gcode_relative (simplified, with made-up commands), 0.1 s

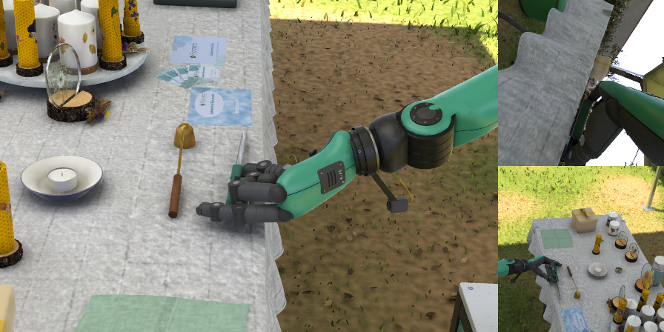R 740 239 22, 86 -42 -30, 45 89 1, 72, tips 22 -7 153, 21 116 154, 9 55 87. Camera 738 1194 592, -2 -87 -49, -100 -1 5

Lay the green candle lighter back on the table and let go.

G91 G1 X0.3 Y-0.2 Z-0.8 A0.0 B0.0 C0.0 S56.9
